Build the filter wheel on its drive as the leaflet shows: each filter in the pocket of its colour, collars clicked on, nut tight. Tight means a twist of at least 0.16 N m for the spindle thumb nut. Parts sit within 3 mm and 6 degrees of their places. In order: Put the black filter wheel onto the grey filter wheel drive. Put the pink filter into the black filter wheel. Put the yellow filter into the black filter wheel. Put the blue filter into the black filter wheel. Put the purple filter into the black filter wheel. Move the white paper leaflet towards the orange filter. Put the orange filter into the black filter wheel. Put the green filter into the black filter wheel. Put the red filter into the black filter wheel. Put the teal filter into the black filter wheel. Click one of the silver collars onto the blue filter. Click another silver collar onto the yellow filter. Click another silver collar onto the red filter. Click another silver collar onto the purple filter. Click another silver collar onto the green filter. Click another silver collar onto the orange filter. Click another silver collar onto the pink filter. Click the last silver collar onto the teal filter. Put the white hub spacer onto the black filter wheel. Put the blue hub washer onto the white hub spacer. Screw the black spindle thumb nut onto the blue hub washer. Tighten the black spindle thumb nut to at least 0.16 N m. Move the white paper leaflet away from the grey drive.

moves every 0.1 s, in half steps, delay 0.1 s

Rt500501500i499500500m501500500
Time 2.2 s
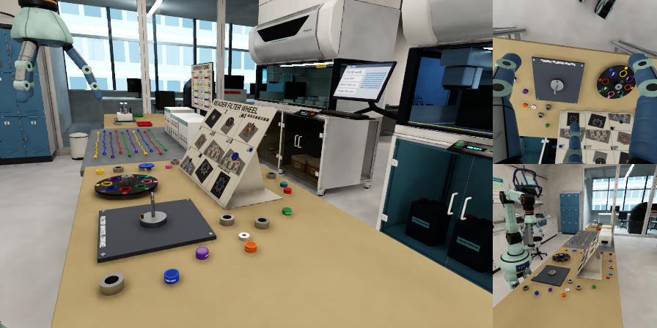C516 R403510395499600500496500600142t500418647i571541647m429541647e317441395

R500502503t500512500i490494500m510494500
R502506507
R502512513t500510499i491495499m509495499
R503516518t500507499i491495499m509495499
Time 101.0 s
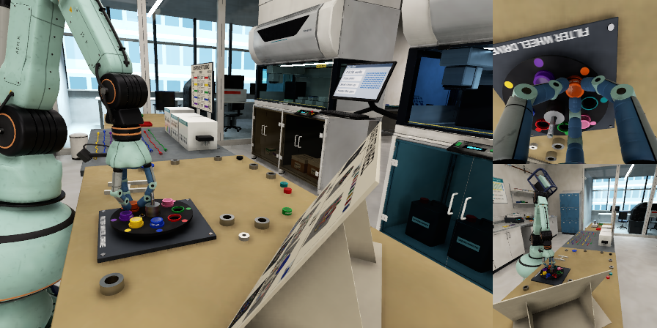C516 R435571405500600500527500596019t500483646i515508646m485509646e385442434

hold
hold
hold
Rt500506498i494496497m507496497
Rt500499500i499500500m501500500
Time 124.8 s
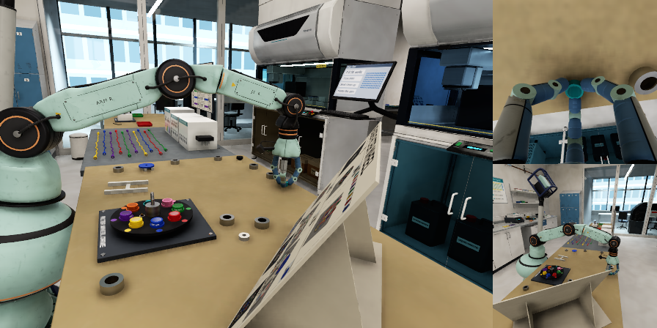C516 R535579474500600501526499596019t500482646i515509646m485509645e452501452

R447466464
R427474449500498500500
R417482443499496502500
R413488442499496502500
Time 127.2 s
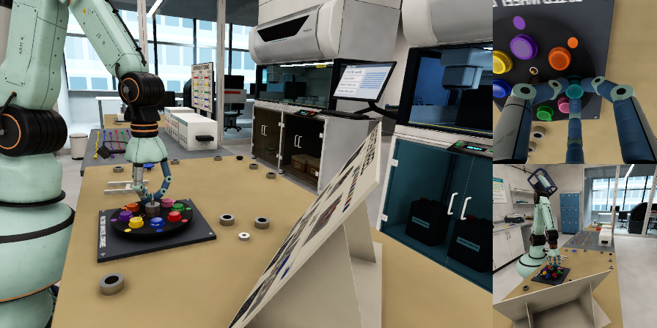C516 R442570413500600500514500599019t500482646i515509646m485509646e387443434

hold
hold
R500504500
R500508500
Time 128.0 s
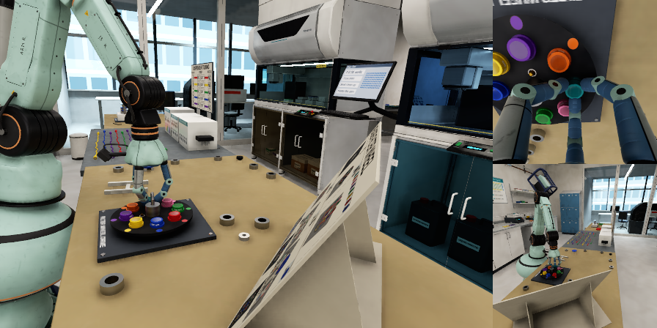C516 R442572413500600500514500599019t500482646i515509646m485509646e389443434

hold
Rt500508497i491493495m508494496
Rt500503499i497498499m503498499
Rt500499500i501501500m499501500
Rt500497500i503502500m497502500
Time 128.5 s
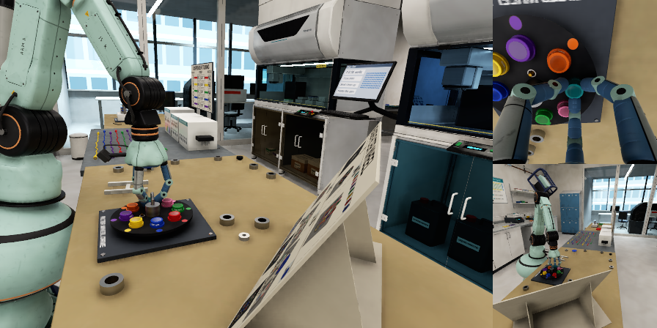C516 R442572413500600500514500599020t500482646i515509646m484509646e389443434

Rt500497500
hold
Ri502501500
Rt500499500i502501500m498501500
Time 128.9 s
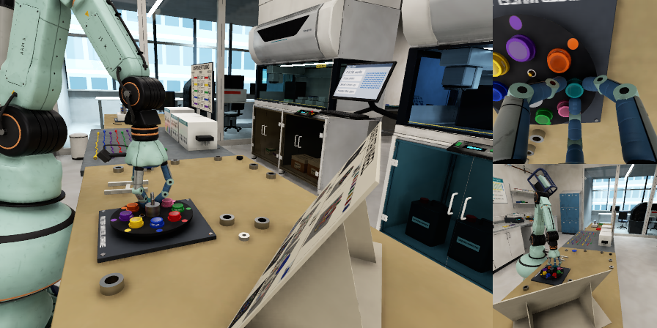C516 R442572413500600500514500599027t500478646i518511646m482511646e389443434

R500498500t500499500i502501500
R500484500t500499500
R501468498t500493500i506503500m494503500
R506446500t500490500i509505500m492505500
R515432498
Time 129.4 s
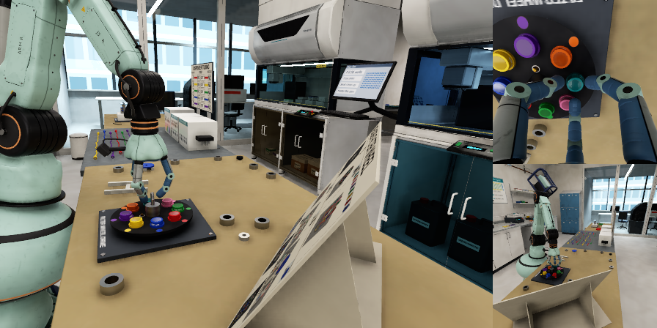C516 R443567413500600500514500599036t500473646i522513646m478513646e386443434

R531442495
R549460493
R567484490
R579504489500502500500
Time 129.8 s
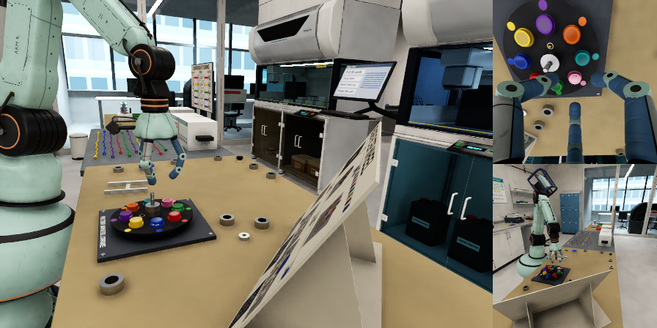C516 R451556412500600500514500599049t500467646i528516646m472516646e382442435

R587518489
R591524487501502498500
R591530487
R590532486
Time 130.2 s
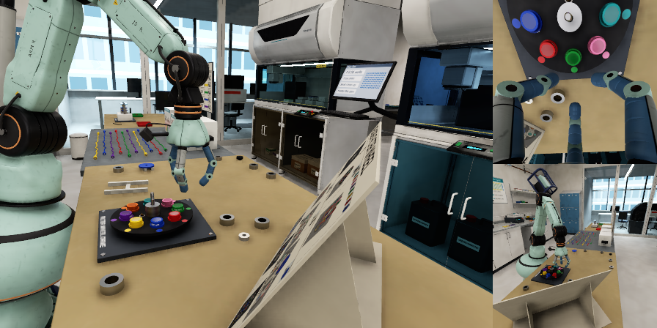C516 R470559409499600500515500599049t500467646i528516646m472516646e400446431

R580528488
R567524490500502497500
R549520493
R534514495
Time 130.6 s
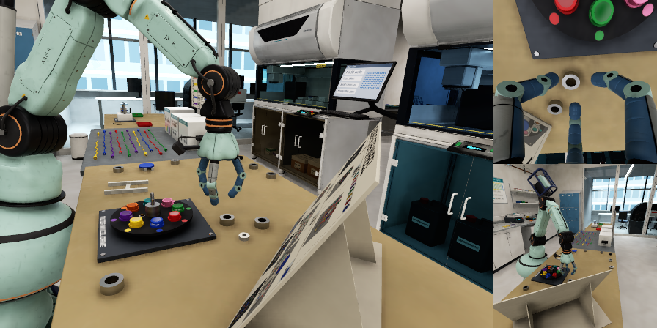C516 R486565406499600500516500599049t500467646i528516646m472516646e416454427

R517506499
hold
hold
hold
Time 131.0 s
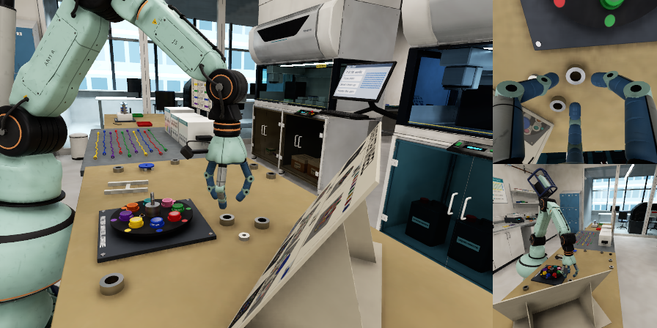C516 R490567406500600500516500599049t500467646i528516646m472516646e420456426

R502516501
R505534504
R505544504
R505546504
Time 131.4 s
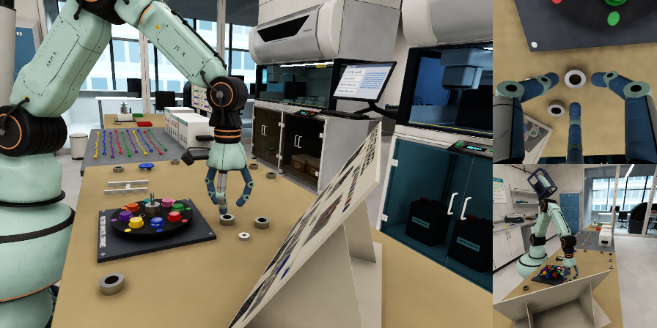C516 R490571407500600500516500599049t500467646i528516646m472516646e422457426

R502538501
R500528500
R500514500
R500504500
